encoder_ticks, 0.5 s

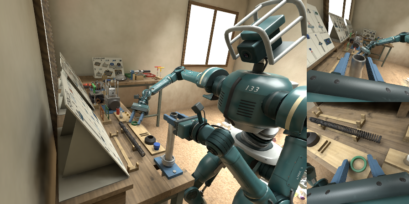R joints 53 92 -81 101 -38 31 -75, 437 -406 28, 55 52 -65, 69 -73 0, 49. L joints 23 10 -16 120 -98 67 -35, 415 -23 235, 17 -99 -4, -99 -17 0, 44. Torso joints 310. Base. Camera 722 462 488, -40 -86 -33, -91 40 7
2655,3100,1124,3197,1618,2396,1190,49,2313,2166,1866,3415,928,2810,1654,44,310,0,0,2048

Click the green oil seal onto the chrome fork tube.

2655,3100,1124,3198,1617,2396,1191,42,2313,2166,1866,3415,928,2810,1654,38,310,0,0,2048
